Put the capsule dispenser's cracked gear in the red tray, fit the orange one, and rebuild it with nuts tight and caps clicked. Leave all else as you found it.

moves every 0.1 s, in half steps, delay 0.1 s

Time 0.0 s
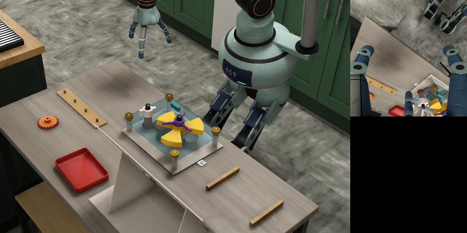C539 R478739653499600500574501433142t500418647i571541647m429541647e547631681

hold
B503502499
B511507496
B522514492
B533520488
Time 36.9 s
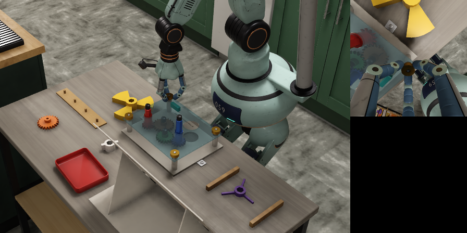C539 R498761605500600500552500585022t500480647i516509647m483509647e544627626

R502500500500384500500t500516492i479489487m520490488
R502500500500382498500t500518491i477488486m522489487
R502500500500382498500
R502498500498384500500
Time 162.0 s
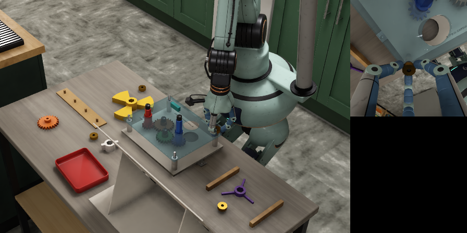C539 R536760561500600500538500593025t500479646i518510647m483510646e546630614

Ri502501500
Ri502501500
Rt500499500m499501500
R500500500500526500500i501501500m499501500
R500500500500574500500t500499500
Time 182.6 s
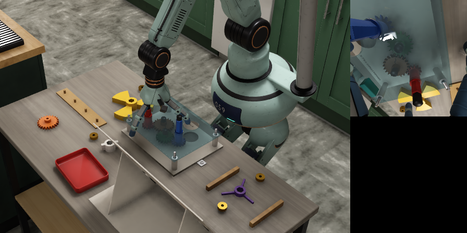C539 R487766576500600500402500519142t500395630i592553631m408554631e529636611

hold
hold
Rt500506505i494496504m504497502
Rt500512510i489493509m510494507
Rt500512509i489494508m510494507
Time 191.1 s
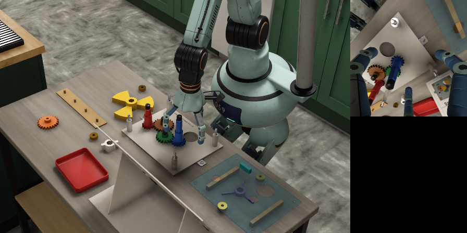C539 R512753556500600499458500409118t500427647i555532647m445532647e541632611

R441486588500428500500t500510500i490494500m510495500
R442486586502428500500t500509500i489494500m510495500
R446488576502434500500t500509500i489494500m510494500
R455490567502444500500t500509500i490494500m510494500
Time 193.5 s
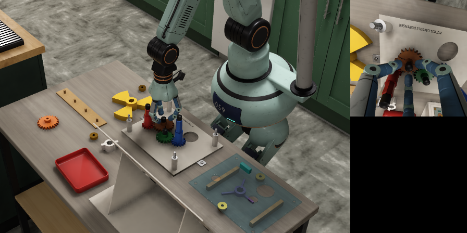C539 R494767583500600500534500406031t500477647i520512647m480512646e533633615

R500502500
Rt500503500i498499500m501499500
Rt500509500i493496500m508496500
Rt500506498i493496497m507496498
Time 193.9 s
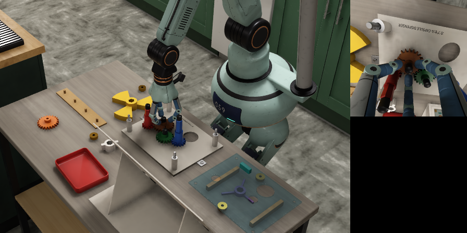C539 R494768583500600500534500406029t500478647i519511647m480511646e532634614

Rt500506500i496497500m504498500
Rt500504500i496498500m503498500
Ri502501501m502499501
Rt500499500m503498501
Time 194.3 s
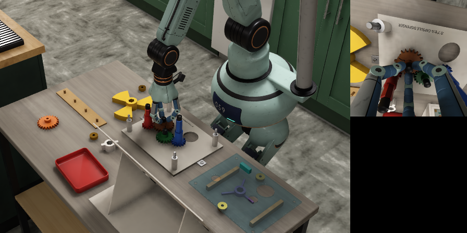C539 R494768583500600500534500406015t500485647i514508647m486508646e532634614

Rt500505498i494496497m504497498
Rt500512494i485491492m512493492
Ri486492494m511494493
Rt500510495i488493494
Rt500512494i487492493m512493493
Rt500513493i485491491m514492491
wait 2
R500498500
R500494500
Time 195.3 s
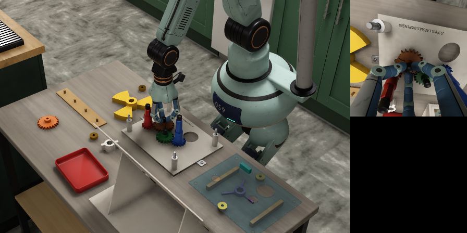C539 R494768583500600500534500406011t500487646i512507646m488507645e532634614

R500492500
R500492500t500515492i483489489m516490490
R500490500t500517491i481488487m518489488
R500488500t500518490i478487485m520488486
hold
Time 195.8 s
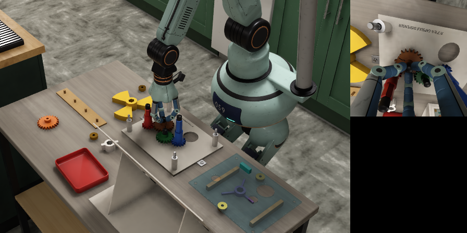C539 R494767583500600500534500406011t500487646i512507646m488507645e533633615

Rt500513493i485490490m514491491
Ri486490491m513492492
hold
R500498500t500511495i487490492m512493493
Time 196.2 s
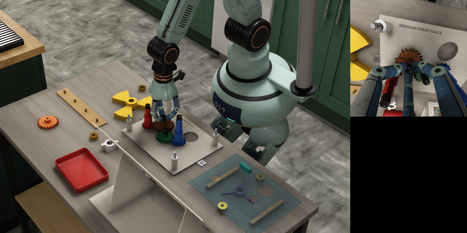C539 R494766583500600500534500406011t500487646i512507646m488506645e533633615

R500484500t500510495i489492493m510494494
R504474500t500508496i490493494m509495495
R516482499t500508496i491494495m507495496
R534498500t500507497i492494496
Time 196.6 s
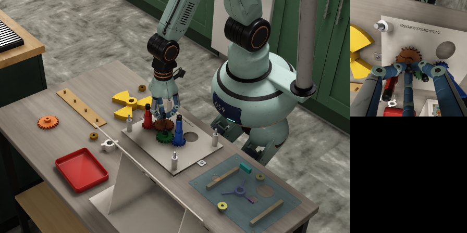C539 R495762583500600500534500406012t500486646i512507646m488507645e536631617

R556516500i493494496m506496497
R572532501
R560542500t500507497
R538546501i494495496m505497497
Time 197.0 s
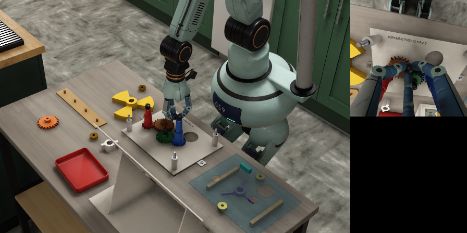C539 R505766583500600500534500406012t500486647i513507646m487506646e538631617

R516538499
R504526500
R500514500t500506497i494495497
hold
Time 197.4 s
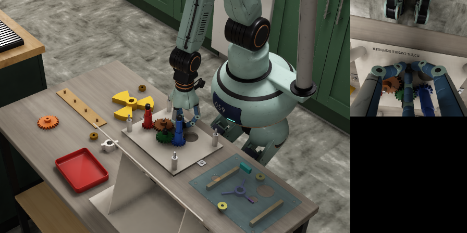C539 R511774583500600500534500406013t500486647i513507646m487507645e535633612

hold
Rt500505498i495496498m504497498
Rt500502499i498499499m501499499
Rt500499500i501500500m499501500
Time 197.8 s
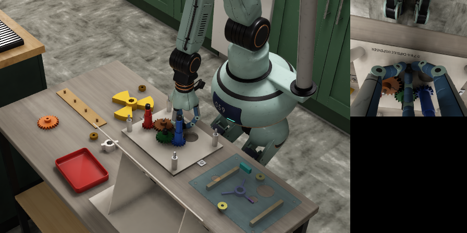C539 R510774583500600500534500406013t500486646i513507646m487507645e535634612

Rt500497500i503501500m497502500
Rt500495500i505502500m496502500
Rt500491500i507504500m494504501
Rt500491500i504503500m496503501
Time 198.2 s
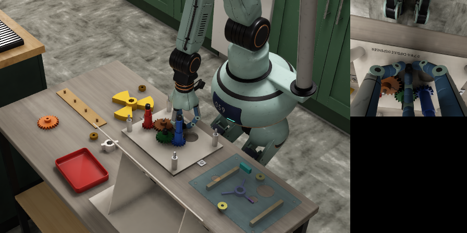C539 R510775583500600500534500406018t500483646i516508646m485508645e534634612

Rt500492500m497502501
Rt500497500
Rt500501500
Rt500503500
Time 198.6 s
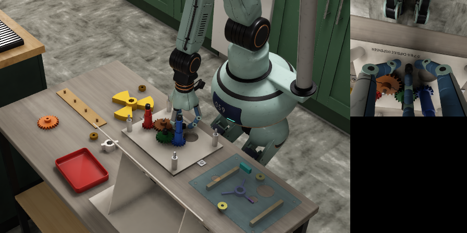C539 R510775583500600500534500406031t500474646i519511646m481511646e534634612

Rm498501500
Rm498501501
R500498500
R500488500m498501501
R498476500t500498500i502501501m498501500
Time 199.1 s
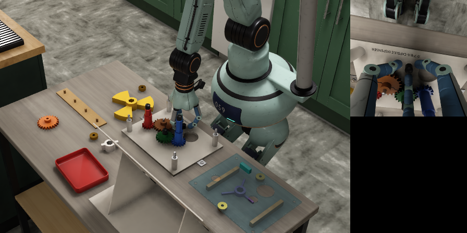C539 R510774583500600500534500406030t500477646i519511646m480512647e535634612

R492468499
R480464501
R460464501
R442466500
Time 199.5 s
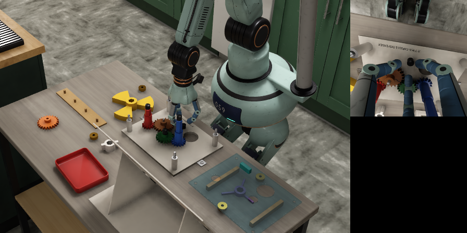C539 R508768583500600500534500406033t500475646i521512647m478512647e538631616

R440470500
R450478500
R466492500
R482504499
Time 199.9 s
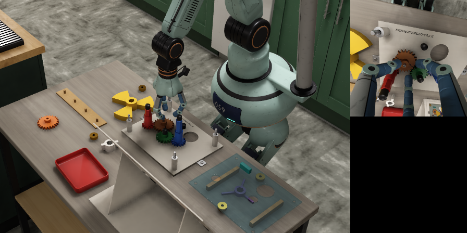C539 R496761583500600500534500406034t500475646i521512647m478513647e537631618

R492506499
hold
hold
hold
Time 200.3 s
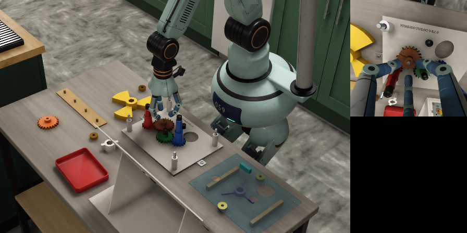C539 R494762583500600500534500406034t500475646i521512647m478513647e536632617

R502512500
R502524500
R502530498
R502532498
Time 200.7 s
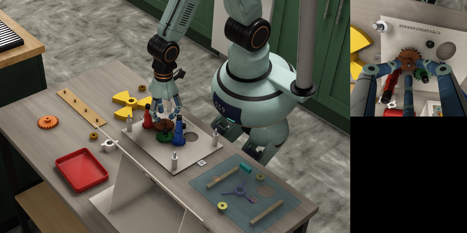C539 R494765583500600500534500406034t500475646i521512647m478513647e534632616

R500528500
R500520500
R500510500
R500504500
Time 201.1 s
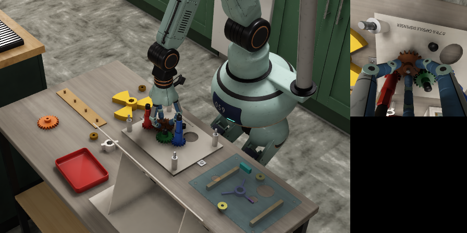C539 R494771583500600500534500406034t500475646i521512647m478513647e530635613

hold
Rt500506500i495497500m506497500
Rt500511500m510494500
Ri495497500m507496500
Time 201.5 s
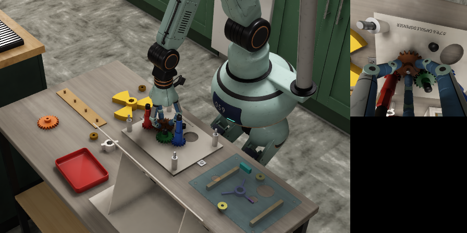C539 R494771583500600500534500406029t500478647i519511647m480511647e530635612

Rt500505500i495497500m505497500
Rt500502499i498499499m502499499
Rt500505498i494497497m507496497
Rt500508496i491495495m511493494
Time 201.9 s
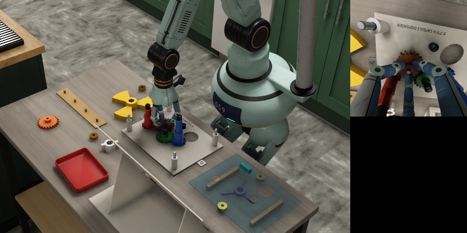C539 R494771583500600500534500406019t500483647i515509647m485509647e530635612

Rt500509495i490495494m512493493
Ri491495495m511493494
hold
hold
